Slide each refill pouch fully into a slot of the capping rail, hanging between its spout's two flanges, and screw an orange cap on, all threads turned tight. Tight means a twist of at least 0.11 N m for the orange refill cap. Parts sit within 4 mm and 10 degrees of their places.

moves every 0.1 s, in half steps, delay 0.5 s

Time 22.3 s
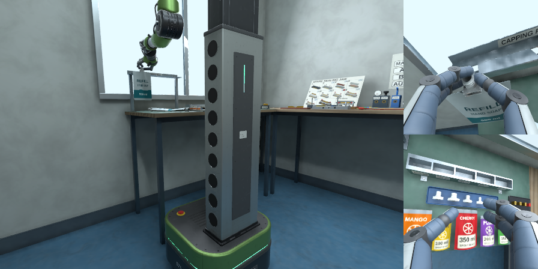C508 R532441654491582556564461567038t500472645i512527647m488527647e551412551 L400433606435527570574543552006t500513644i512496643m488483647e466412482

L494504508
L494502508
L492502508
hold
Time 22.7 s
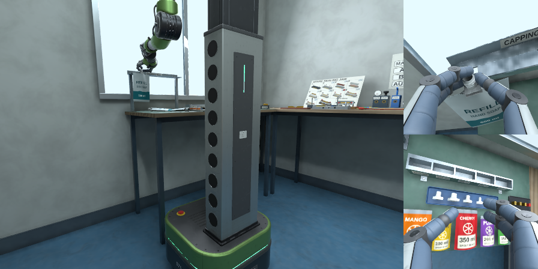C508 R532441654491582556564461567038t500472645i512527647m488527647e551412551 L398436609433526569572543554007t500514645i512496643m488485646e464412485

L498500502
hold
hold
L500498498
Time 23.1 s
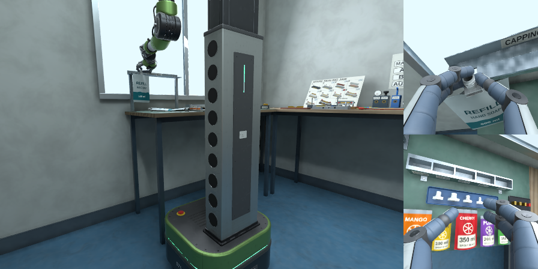C508 R532441654491582556564461567038t500472645i512527647m488527647e551412551 L397437611433526569572543554006t500514645i512496643m488484646e463412487

hold
hold
L494498506
L487498513
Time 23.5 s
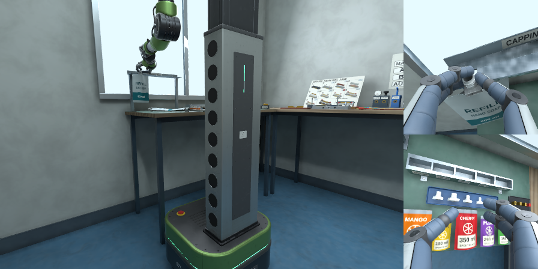C508 R532441654491582556564461567038t500472645i512527647m488527647e551412551 L396437611433526569572543554006t500514645i512496643m488484646e463412488

L481498523
L478500527
L479500523
L485500519t500493497i500501500m500503501
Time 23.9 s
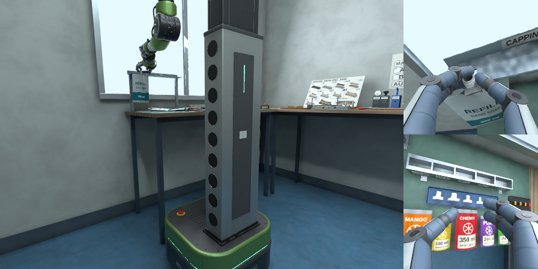C508 R532441654491582556564461567038t500472645i512527647m488527647e551412551 L396437612433526569572543554006t500514645i512496643m488484646e463412488

L491498510t500506503i500493503m500492505
Lt500503502i500496502m500493504
Lt500506503i500494503m500494503
hold
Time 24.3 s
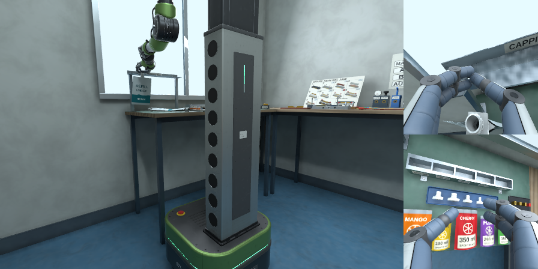C508 R532441654491582556564461567038t500472645i512527647m488527647e551412551 L393437616433526569572543554000t500506642i512496643m488497641e460412493

Lm500498501
hold
hold
hold
